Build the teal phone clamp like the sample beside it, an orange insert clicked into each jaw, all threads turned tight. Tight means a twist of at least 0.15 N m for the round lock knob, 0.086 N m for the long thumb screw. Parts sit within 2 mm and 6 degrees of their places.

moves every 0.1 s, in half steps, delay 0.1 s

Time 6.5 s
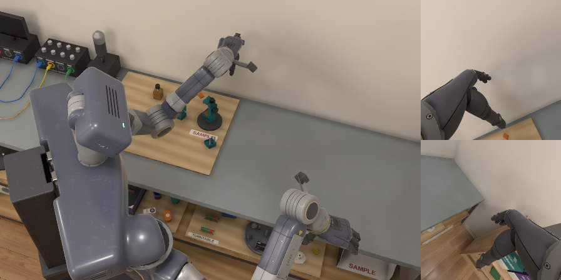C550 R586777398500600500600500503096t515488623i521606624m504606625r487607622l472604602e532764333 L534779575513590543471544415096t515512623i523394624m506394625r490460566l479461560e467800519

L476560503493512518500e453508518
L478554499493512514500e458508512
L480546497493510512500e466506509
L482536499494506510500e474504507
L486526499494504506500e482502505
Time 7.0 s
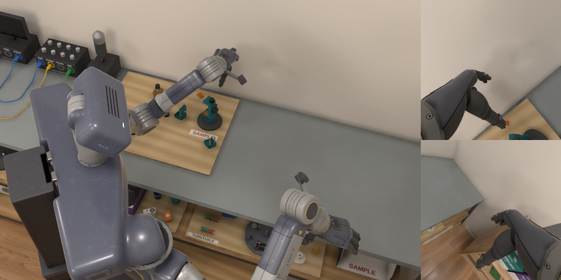C550 R586778398500600500600500503096t515488623i521606624m504606625r487607622l472604602e532764333 L528793575504593536456534417096t515512623i523394624m506394625r490460566l479461560e454803523

L490514498496502504500e490502502
L496506498e498500500
L498500498500500500500
hold
hold
hold
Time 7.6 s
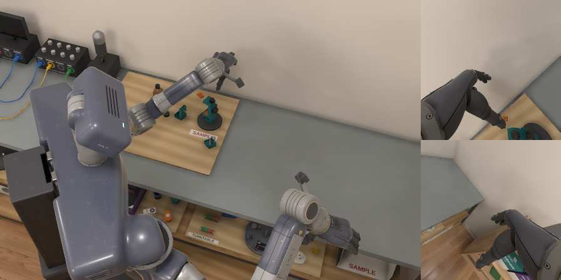C550 R586777398500600500600500503096t515488623i521606624m504606625r487607622l472604602e532764333 L526798574501594534453530417096t515512623i523394624m506394625r490460566l479461560e451804524

hold
hold
L496496500
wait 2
L476498493502506504500t500498501i500503501m500502500
L449500486502512508500t500490501i500513501m500510500
L423500477503518512500t500489501i500514501m500512500
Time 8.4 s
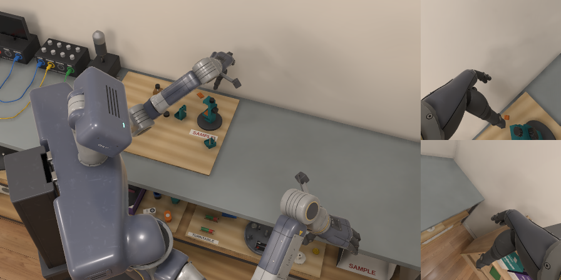C550 R586778398500600500600500503096t515488623i521606624m504606625r487607622l472604602e531764333 L523797574500594535450530419096t515511624i523397625m506395625r490460566l479461560e449804523

L405500472505522516500t500487501i501511500m500512500e437530477
L399500472507524518500t500488500i501510500m500512500e433530473
L397500473505524518500t500488500i500511500m500512500e436530465
L397500471505524518500t500489500i500511500m500512500e442528459
L397502471505524518500t500489500i500511500m500512500e446526452
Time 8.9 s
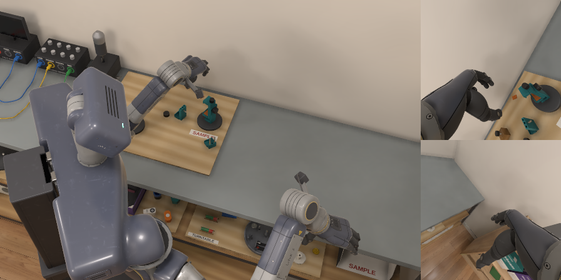C550 R586777398500600500600500503096t515488623i521606624m504606625r487607622l472604602e532764333 L496797567494591540430525433058t515491625i524418626m506416625r490460566l479461560e432813516

L397506471505524518500t500490500i500512500m500512500e451524444
L397508473505524518500t500491500i500512500m500512500
L397514473505524518500t500490500i500506500m500505500
L399520472505522518500t500497500i500504500m501505500e502528418
L405532474505522518500t500496500e532528407
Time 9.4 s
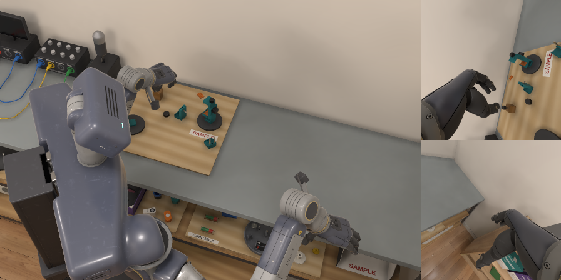C550 R586777398500600500600500503096t515488623i521606624m504606625r487607622l472604602e532764333 L470799560490588547415517451029t515477625i524433626m506432625r490460566l479461560e420821498

L409546474505522518500t500496499i500503499m500502499e548524404
L413560476505520516500t501487497i499506498m499506498r500500498l500500498e554516408
L419568480505518514500t500498500i500499500m500501500r499500500l501500500e551506420
L423572481503518514500m500499501r500500501l500500501
L427570483503516514500r500500501l500500501
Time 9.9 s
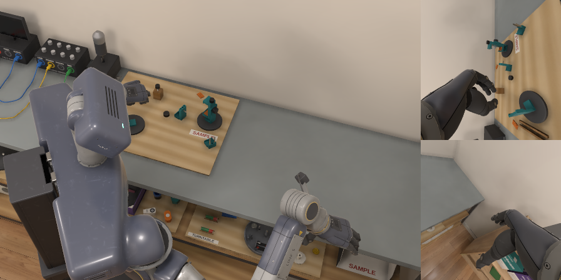C550 R586778398500600500600500503096t515488623i521606624m504606625r487607622l472604602e532764334 L446812554488584553405506469014t516467623i523438625m506437624r490460565l479461559e432826472

L452552496502510510500i500499500
L480532509t500501500
L494516508
hold
L498498500
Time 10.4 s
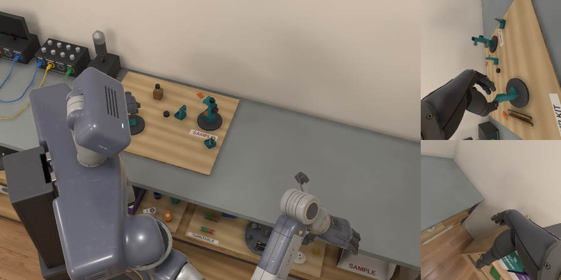C550 R586777398500600500600500503096t515488623i521606624m504606625r487607622l472604602e532764334 L436825553487582556403500477022t515471624i524435625m506435625r490460566l479461560e437825465

L498498500
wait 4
L498500500
hold
hold
L496514510
L493528520
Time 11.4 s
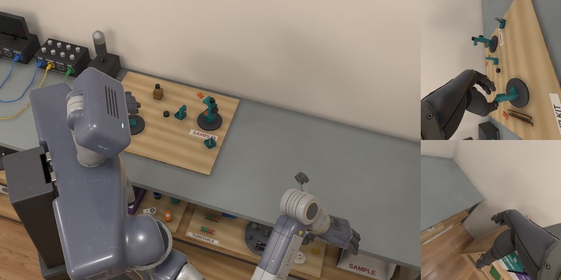C550 R586777398500600500600500503096t515488623i521606624m504606625r487607622l472604602e532764333 L435825553486582556403500477022t515472624i524435625m506435625r490460566l479461560e437825465

L493530520
L493524516
L496514510
hold
hold
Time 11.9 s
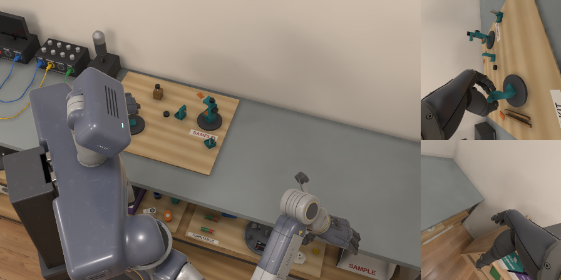C550 R586777398500600500600500503096t515488623i521606624m504606625r487607622l472604602e532764334 L435831558487582555403500477022t515472624i524435625m506435625r490460566l479461560e437825465

hold
Lt500495500i500505500m500505500
hold
Lt500495500i500505500m500505500
Lt500496500i500505500m500505500
Lt500496500i500505500m500505500
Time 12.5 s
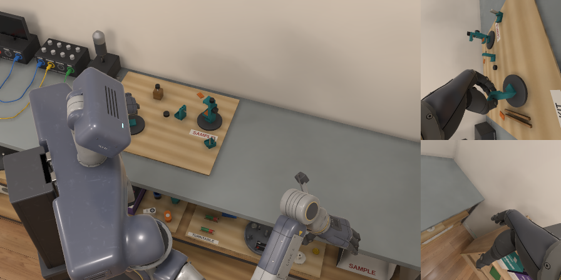C550 R586777398500600500600500503096t515488623i521606624m504606625r487607622l472604602e532764333 L435831558487582556403500477011t515466624i524440625m506440625r490460566l479461560e437825465

Lt500496500i500505500m500505500
Lt500501500i500505500m500506500
L498500500t500501500i500505500m500505500
Lt501485495i498506497m500506496r500500499l500500499
L496500500t503470487i497511494m499511492r500500497l501500497
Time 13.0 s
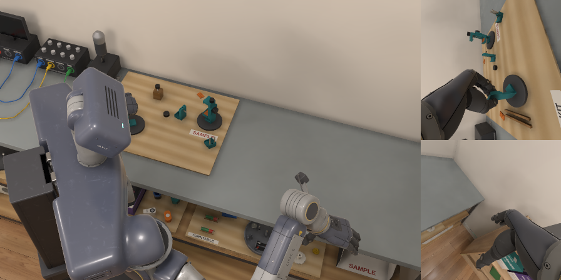C550 R586778398500600500600500503096t515488623i521606624m504606625r487607622l472604602e532764333 L435831558487582556403500477003t515465625i524447626m506447626r490460566l479461560e437825465

Lt505461479i496516491m498515489
Lt505463480m498516490r500500497l501499497
Lt505465481i497518491m498517490r500500497
L500490500r500500497l500500498
L498478500r500500497l500500498
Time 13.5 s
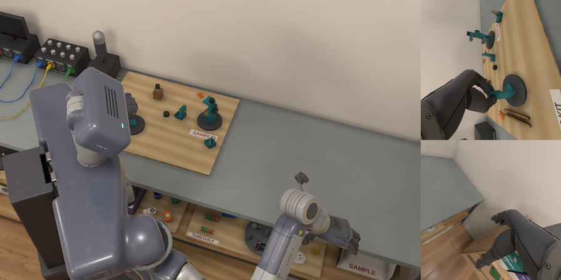C550 R586777398500600500600500503096t515488623i521606624m504606625r487607622l472604602e532764334 L434831558486582555403500476000t515461623i521446625m506447625r490460562l479460556e437825465

L498456500500496500500
L502436500496488498500m499518489r500499497l500499498
L506432498490476496500
L508446500482462493500e484500549
L510464504478454491500r500499498l500499498e490500550
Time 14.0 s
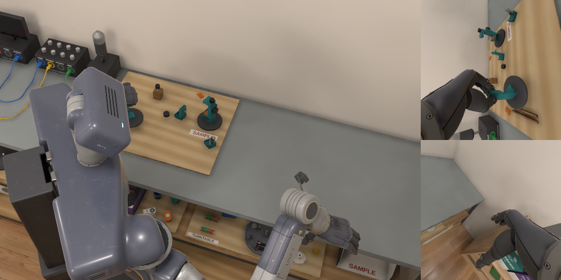C550 R586777398500600500600500503096t515488623i521606624m504606625r487607622l472604602e532764333 L435819558481586548407499463000t515461623i523447625m506446625r490459558l478459553e432826473

L512476503478452491500
L508482504480452493500
L508486502482450495500t504466482r499498499
L508492502486448497500
L506496502492448502500
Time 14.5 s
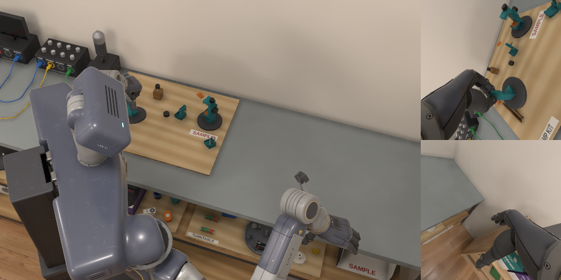C550 R586777398500600500600500503096t515488623i521606624m504606625r487607622l472604602e532764333 L438815558470594518433493426000t515461623i523446625m506447625r490458556l478458551e430825486

L506498502498448506500
L506498500500448508500
L504498500500448510500
L504498502503448512500
L504502502503446512500
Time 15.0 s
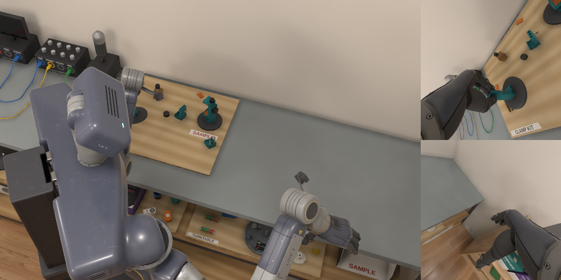C550 R586777398500600500600500503096t515488623i521606624m504606625r487607622l472604602e532764333 L439815558459591499478489403000t515461623i523446625m506447625r490457556l478458551e433824490

L504504502503446512500
L502502502503450512500e525494525
L500502502502456510500e548494510
L502504502502458508500e564494499
L502506502500456510500e570490497
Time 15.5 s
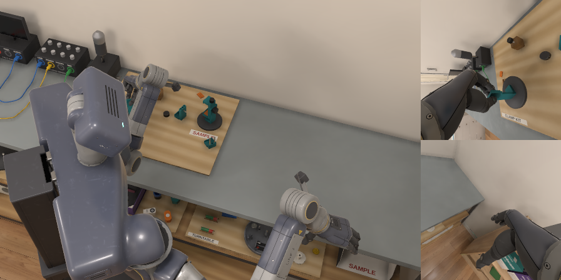C550 R586777398500600500600500503096t515488623i521606624m504606625r487607622l472604602e532764333 L440817558455587480526491404000t515461623i523446625m506446625r490457556l478458551e440822495

L502508502501452512500e574486499
L502510502503448512500e574480501
L502512500503448512500e570476505
L502520500502454510500e554478504
L500530500502464508500t503466482e536484504
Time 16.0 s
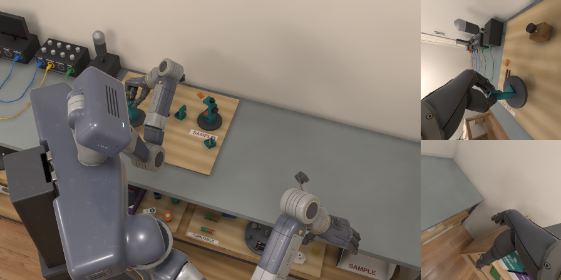C550 R586778398500600500600500503096t515488623i521606624m504606625r487607622l472604602e532764333 L441821558461583460568497427000t515461623i523446625m506446625r490457556l478458551e459818495

L498528500500478506500e520492499
L498522500e510498494
L498510498e504500494
L498500498
hold
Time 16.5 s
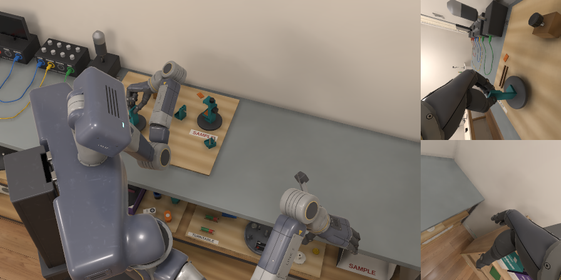C550 R586777398500600500600500503096t515488623i521606624m504606625r487607622l472604602e532764333 L442828558464582455578500437000t515461623i523446625m506446625r490457556l478458551e464816494

hold
hold
hold
hold
hold
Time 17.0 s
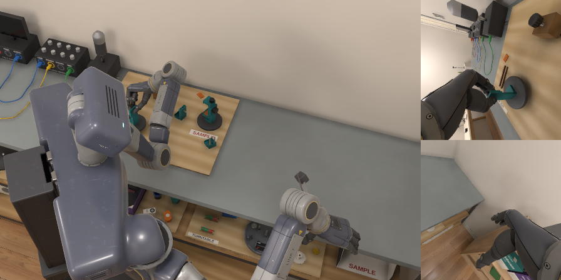C550 R586777398500600500600500503096t515488623i521606624m504606625r487607622l472604602e532764333 L442828558464582455577500437000t515461623i523446625m506446625r490457556l478458551e464816494

hold
L502504494508504506500t502467482m499519488e499506480
L502514492516506509500e496512462
L502514494e501508470
L500510498504500502500e505500488
Li497517492e504498496
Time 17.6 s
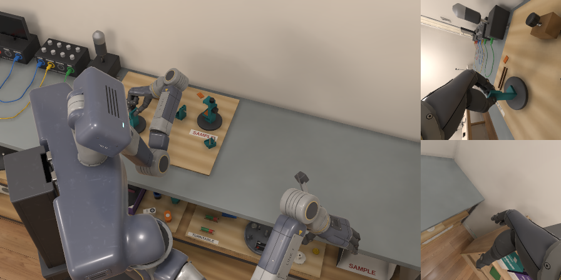C550 R586777398500600500600500503096t515488623i521606624m504606625r487607622l472604602e532764333 L442831557459583462575507435000t515461623i523447625m506446625r490457556l478458551e464818489

L498502502
hold
Lt504467483i500519491
L496504498t503475489i501516493m499515492
Lt501491497i501505498m500505497
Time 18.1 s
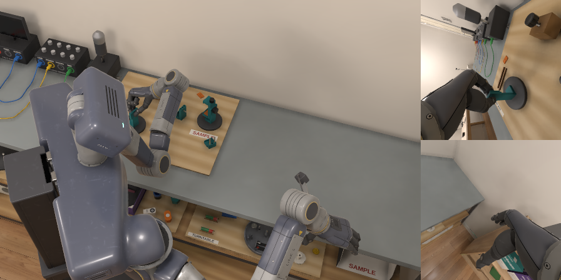C550 R586778398500600500600500503096t515488623i521606624m504606625r487607622l472604602e532764333 L442832557459583463576508435000t513460623i519446625m506446625r490457556l478458551e464817488

Lt499501500i498499500m499499500
Lt499502500i496498500m498498500
Lt499503500i498497500m499497500
Lt500504500i499496500m499497500
Lt501509500i501490500m500490500r500502504l500502504
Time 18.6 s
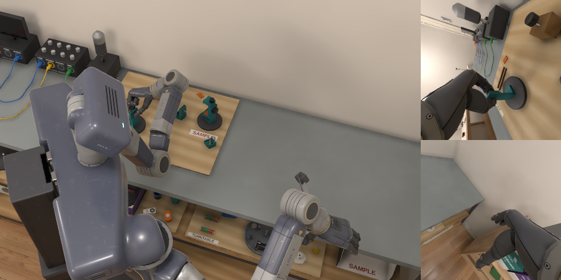C550 R586778398500600500600500503096t515488623i521606624m504606625r487607622l472604602e532764333 L442832557459583463576508435004t513463624i519444625m506444626r490457556l478458551e464818488

Li503492500r500501504l500501503
Lt501505501r500502507l501502506
Li503498500l501501504
Lt501501500r500500503l501501504
Lr500500502
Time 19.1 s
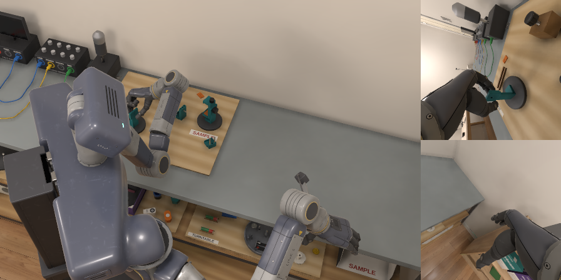C550 R586777398500600500600500503096t515488623i521606624m504606625r487607622l472604602e532764333 L442832557459583463576508435023t514472624i522435625m506434625r490459562l478461556e464818488

Lr500500502l500500502
hold
Lr500500501
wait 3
L500496500
L506484508e522488507
L513468513e541478512
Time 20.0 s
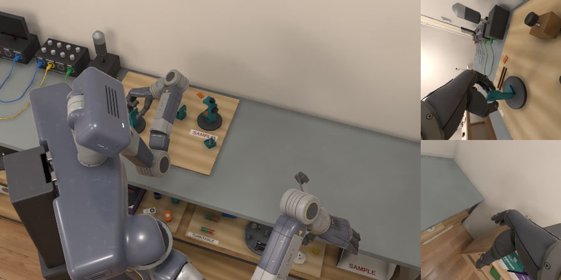C550 R586777398500600500600500503096t515488623i521606624m504606625r487607622l472604602e532764333 L442831557459583463576508435024t515473624i523434625m506433625r490459566l478461560e464818488

L515458513e547472514
L511456512e543472512
L504472506e524482509
Le508494502
hold
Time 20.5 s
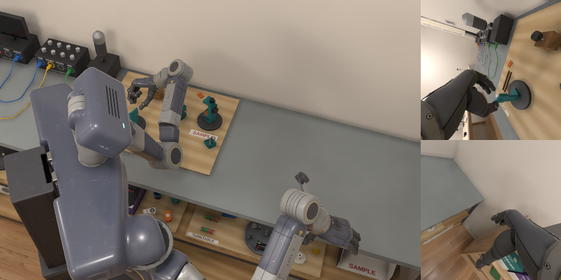C550 R586778398500600500600500503096t515488623i521606624m504606625r487607622l472604602e532764333 L445822560459583463576508435024t515473624i523434625m506433625r490459566l478461560e474811491

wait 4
L500500500
hold
L498500500
hold
hold
Lt500501501i500498501m500501499
Lt500509502i499488503m500509494
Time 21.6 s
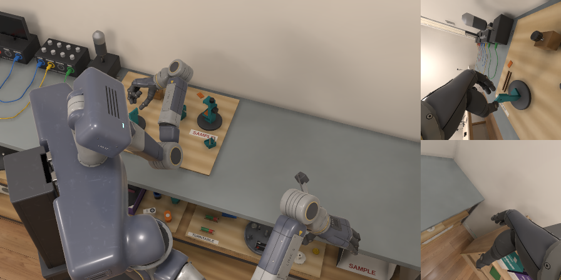C550 R586777398500600500600500503096t515488623i521606624m504606625r487607622l472604602e532764333 L445823560459583463576508435024t515473624i523434625m506433625r490459566l478461560e474811491

Lt500523502i497474502m499519478
Lt500532499i494468498m500520463
Lt500529497i494474496m500513463
Li495486496m501504476
hold
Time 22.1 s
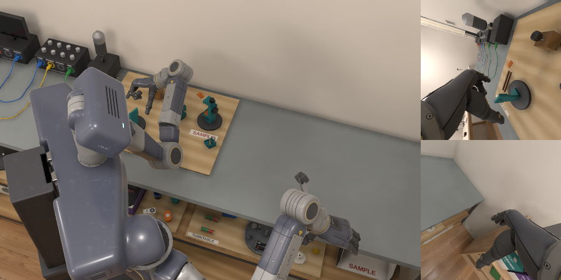C550 R586777398500600500600500503096t515488623i521606624m504606625r487607622l472604602e532764333 L445823560459583463576508435067t515508624i517396625m506457583r490459566l478461560e474811491

Lm500500495
Lm500499497
hold
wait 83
L492500504508508496500t501490501i500507501
L486498511516516489500t501484501i500512501
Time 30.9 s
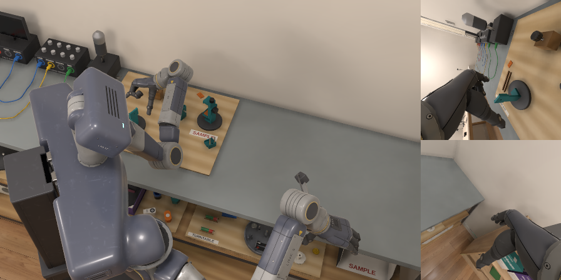C550 R586777398500600500600500503096t515488623i521606624m504606625r487607622l472604602e532764333 L445823561459584464575508434070t515511623i515396624m506456575r490459566l478461560e474811491

L479498515523524483500t500486499i500512501
L473498519531530479500t500490494i500507498
L471498521535534476500t500489486i500508489
L469498523537534476500t500490485i500511483
L469498523535534476500t501491489i501510485
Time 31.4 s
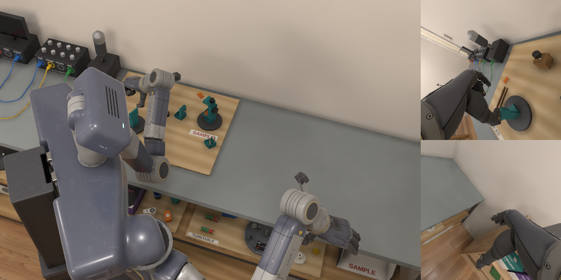C550 R586777398500600500600500503096t515488623i521606624m504606625r487607622l472604602e532764333 L440823567471596498557516420037t516488615i515416619m506456575r490459566l478461560e464819483

L471500523533536477500i500503493
L471502525525542481500i500503498
L469506527513548485500t500497499i500501500m500500499
L473508527502550490500t500491498i501507499m500500497r500500499l501500498
L477510525492550498500t500497499i501504498m500500499r500501500l501500499
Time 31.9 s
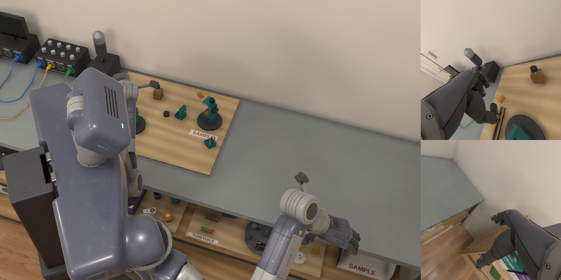C550 R586777397500600500600500503096t515488623i521606624m504606625r487607622l472604602e532764333 L432824575494596526526526407025t517480607i516424608m506456574r490459566l478461560e443825474

L479514525488552503500t500502500i500500499m500500501r500500501l501500500
L479520525486552503500r500500501l500500501
L479526525486552505500
L479532525486554507500
L479542525486554505500t500501500
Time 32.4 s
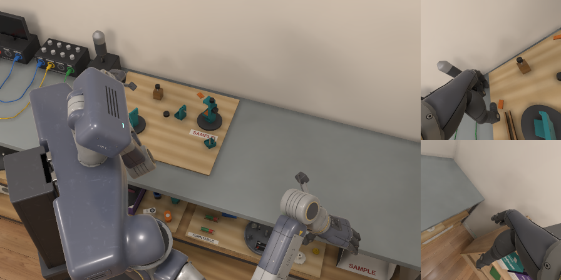C550 R586778398500600500600500503096t515488623i521606624m504606625r487607622l472604602e532764333 L427829582501599514478514403024t517480606i516426607m506456574r490460566l479461560e452821492

L479550525486552505500
L481554525486550507500
L483552521486548507500
L486544511492530502500
L494532502498510500500
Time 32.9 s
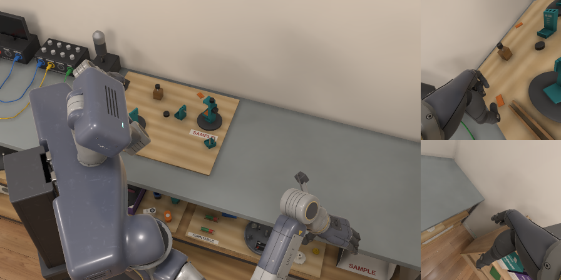C550 R586777398500600500600500503096t515488623i521606624m504606625r487607622l472604602e532764333 L422843588500600500436500423025t517481606i516426607m506456574r490460566l478461560e446814512

L498516500
hold
hold
L500498498500500500500
hold
hold
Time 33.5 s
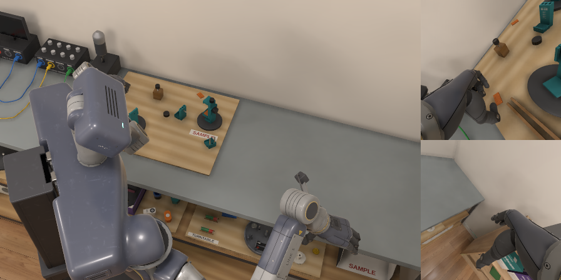C550 R586777398500600500600500503096t515488623i521606624m504606625r487607622l472604602e532764333 L422847588500600500434500425025t517481606i516426607m506456574r490460566l478461560e445814512

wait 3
L498498498
hold
hold
L498516498
L496534496
L496536496
L498530498
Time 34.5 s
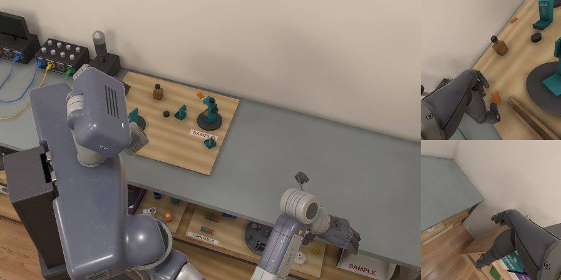C550 R586777398500600500600500503096t515488623i521606624m504606625r487607622l472604602e532764333 L422849588500600500434500425025t517481606i516426607m506456574r490460566l478461560e445815511

L500516498
L498504498
Li500500501
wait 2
Lt500496500i500504501
hold
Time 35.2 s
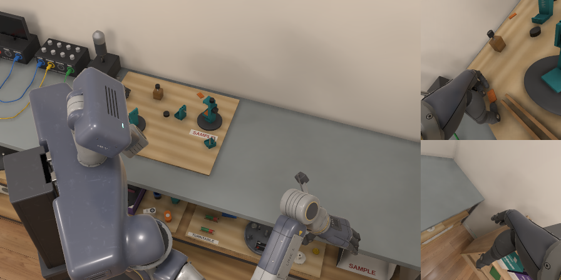C550 R586778398500600500600500503096t515488623i521606624m504606625r487607622l472604602e532764333 L422854588500600500434500425025t517481606i517426607m506456574r490460566l478461560e444816510

hold
Li500505500
Lt500497500
Li501505500
Lt501497500i501505500
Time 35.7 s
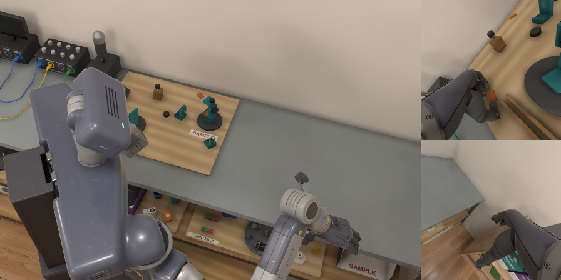C550 R586778398500600500600500503096t515488623i521606624m504606625r487607622l472604602e532764333 L422854588501600500434501425018t517476606i517430607m506456574r490460566l478461560e444816510

hold
Li500500501
Lt500500499i500501500m500500499
Lt500499499i500503499m500500497r500500497l501500497
hold
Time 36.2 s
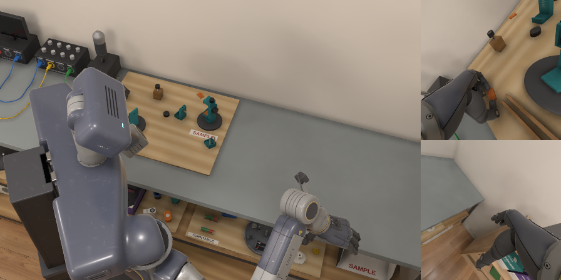C550 R586777398500600500600500503096t515488623i521606624m504606625r487607622l472604602e532764333 L422854588500600500434500424015t517474606i518432607m506456574r490460566l479461559e444816510

Lt500497500i500504499m500500497r500500497
Lm500500497r500500497l501500497
Lm500500497
Lm500500497r500500497l500500498
Lm500500497r500499497l500499498
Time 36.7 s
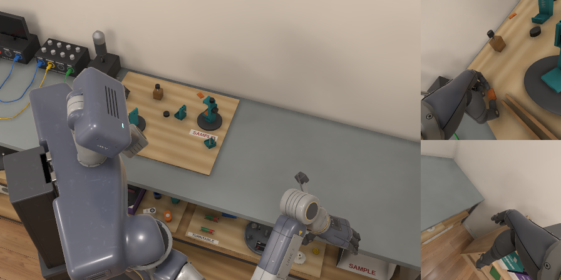C550 R586777398500600500600500503096t515488623i521606624m504606625r487607622l472604602e532764333 L422854588500600500434500425014t517474606i517432607m506456569r490460561l479461555e444816510

L498500498
L498494498m500500497l500499499
L498488498
L500480500r500499499l500499499
L500476500t500497499i501505499
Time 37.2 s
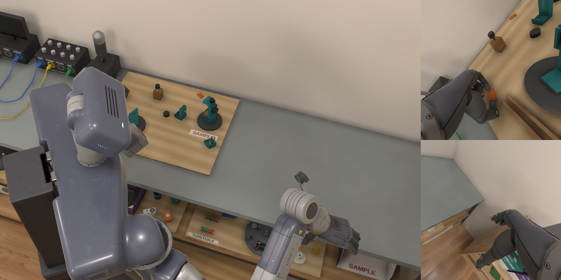C550 R586777398500600500600500503096t515488623i521606624m504606625r487607622l472604602e532764333 L422853588500600500434500425014t517474606i517433607m506456565r490459558l479460553e444815510

L500472498
L512468495e514496503
L538466490
L561472485500498500500
L581484480500496500500
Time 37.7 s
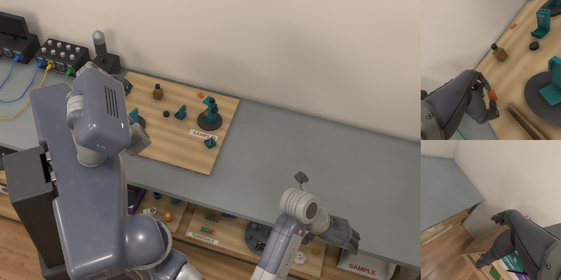C550 R586777398500600500600500503096t515488623i521606624m504606625r487607622l472604602e532764333 L428844587500600500435500424014t517474607i518433608m506456564r490458558l478459552e447815510

L591490480500496500500
L593492480500496500500
L591494478500496500500
L591494478500496498500
L593494480500496498500
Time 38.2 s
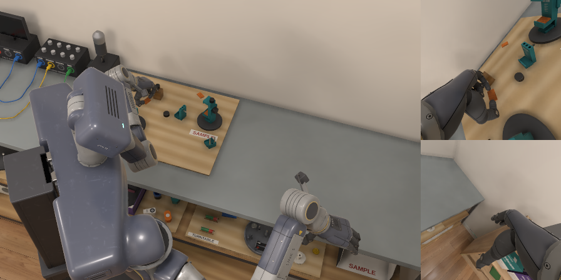C550 R586777398500600500600500503096t515488623i521606624m504606625r487607622l472604602e532764333 L451842582499600500437500422014t517474607i518433608m506456564r490458558l478459552e453820497

L593494480500496500500
L589496480500496500500
L583502480500496498500
L563510483
L532518489
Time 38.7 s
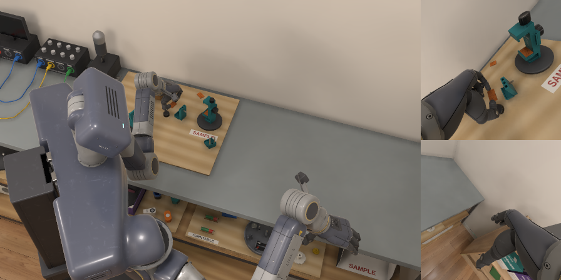C550 R586778398500600500600500503096t515488623i521606624m504606625r487607622l472604602e532764333 L478841576500600500441500420014t517474607i518433608m506456564r490458558l478459552e455821487

L508516494500500500500
L500508496
hold
hold
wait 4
L506510494
